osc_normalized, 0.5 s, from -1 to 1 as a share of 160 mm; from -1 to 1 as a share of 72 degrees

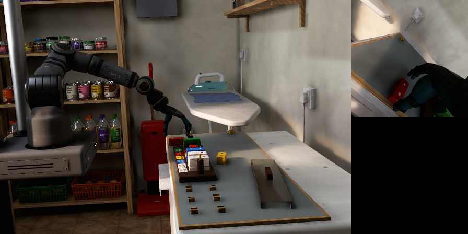R 458 264 53, 0 0 -100, 100 -6 0, 68, tips 13 -1 105, 20 80 105, 5 80 105. Base. Camera 386 -1245 399, 5 98 -18, 100 -5 -4

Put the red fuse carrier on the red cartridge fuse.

[0.002, -0.001, -0.068, 0.000, 0.000, 0.000, -0.70, 0.000, 0.000, 0.000, 0.000, 0.000, 0.000, 0.000, 0.000, 0.000, 0.000, 0.000, 0.000]
